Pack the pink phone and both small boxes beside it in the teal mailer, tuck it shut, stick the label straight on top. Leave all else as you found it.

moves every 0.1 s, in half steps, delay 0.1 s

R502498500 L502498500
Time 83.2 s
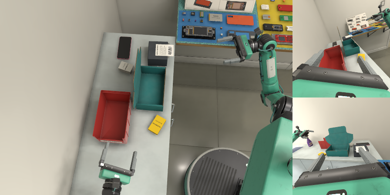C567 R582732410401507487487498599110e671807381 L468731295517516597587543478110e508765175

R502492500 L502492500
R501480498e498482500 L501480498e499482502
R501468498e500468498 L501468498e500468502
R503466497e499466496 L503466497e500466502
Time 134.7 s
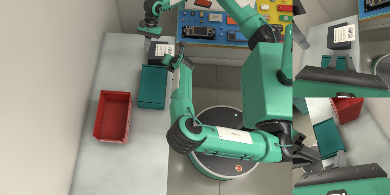C567 R492743420482581445405500532000e579712501 L523760415469576558585549481026e526681303

L574530595515488529500
L546522581515486527500e515550616
L516512558512488524500
L503506528508492515500
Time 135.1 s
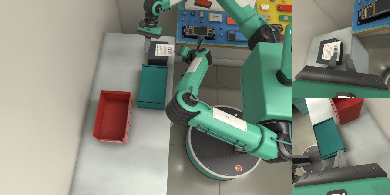C567 R492743420482581445405500532000e578712501 L535766434450562560574567493026e529691327

hold
L499498496500500502500
hold
L500498498
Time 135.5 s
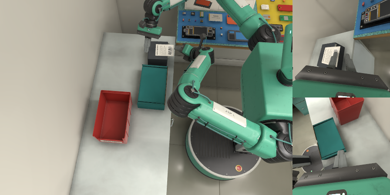C567 R492743419482581445405500532000e578712501 L535767436446558561571571496026e529692328

L481502498
L460504497
L452506497
L460502497e493506487
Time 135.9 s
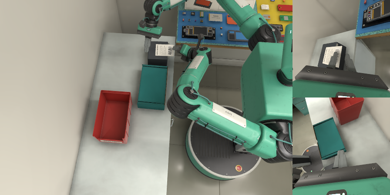C567 R492743420482581445405500532000e579712501 L531768436446558561571571496026e528693327

L479490499e501490494
L498478499500500502474
L506482499
L503492497
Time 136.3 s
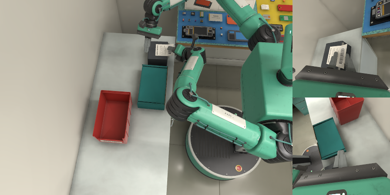C567 R492743419482581445405500532000e579712501 L526766436445558561570571496003e528691325

hold
L501492498
L493470498
L485444499
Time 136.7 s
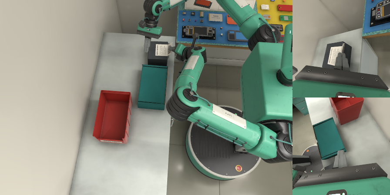C567 R492743420482581445405500532000e578712501 L525765436446558561570571496000e528690324

L483426498e509454479
L488420493e512448474
L484426467e505452452
L476444436500502500500e496464423
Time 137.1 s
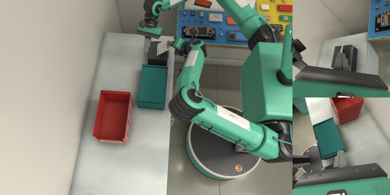C567 R492743419482581445405500532000e578712501 L522752436445558561570571496000e530682320

L467470405500504500500e486480398
L463494388500504500500e483496385
L462508384e484508382
L462512386500504500500e494508382
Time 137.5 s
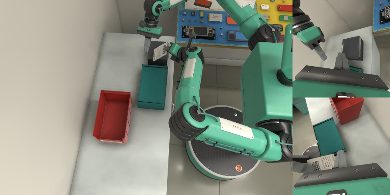C567 R492743419482581445405500532000e578712501 L515745415447558562570571494000e527677294

L462508386500504500500e502508380
L465506389e509510383
L470508402500502500500e513510400
L478506425e515508424
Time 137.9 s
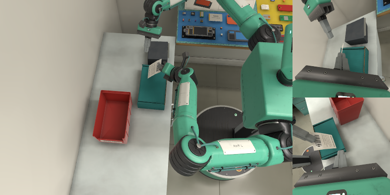C567 R492743419482581445405500532000e579712501 L507747392448558563570571493000e529679270

L488502460e509504461
L497500486
hold
hold
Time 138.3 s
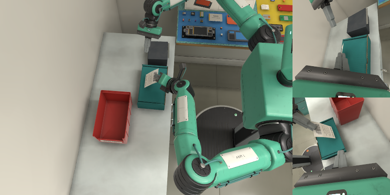C567 R492743419482581445405500532000e579712501 L504748385449558564570571492000e530679264

L499524496
R502500491 L497548495
R503514462 L505554495e479546505
R503528427500500498500 L516544496
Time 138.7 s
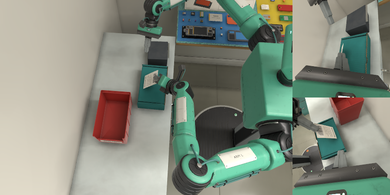C567 R492743419482581445405500532000e578712501 L504753385449558563570571492000e528684264

R507536402499500496500 L522538497
R509542391499500496500e440504457 L519536495
R508544387499500496500e439502453 L516534496
R507544393499500496500 L512528497
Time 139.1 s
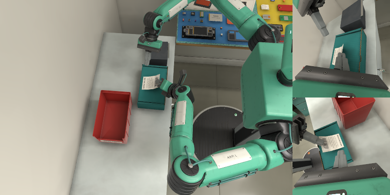C567 R492751401484581444405503532000e569713495 L507762384449558564570571492000e525692265

R509552426 L506516499
R511558460500500498500 L503504497
R509552487
R505538497 L504498499498500500512
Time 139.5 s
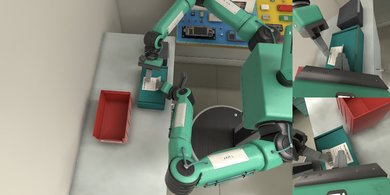C567 R494764385486582444405505532000e561717487 L508766384449558564570571492000e524696265

R502520500
hold
hold
L503496495502500500538
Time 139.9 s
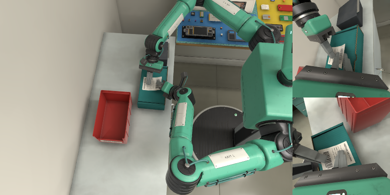C567 R494766385485581443405505532000e561718488 L508766384449558563570571492012e524696266

L516478473503496495500
R502510500 L535464448505488488500e521474452
R504494499 L540460427516472472500e530482429
R510480498 L532456420525456457500e534496420
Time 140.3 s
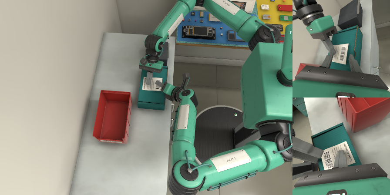C567 R494766385485581443405505532000e561718488 L513761377448559562574567499050e528693256

R535480494 L530458419529448450500e538504417
R560492492 L534456418531446449500e542504418
R550514496 L534458420531446449500e546506419
R522526499 L531460423529448450500e551504422
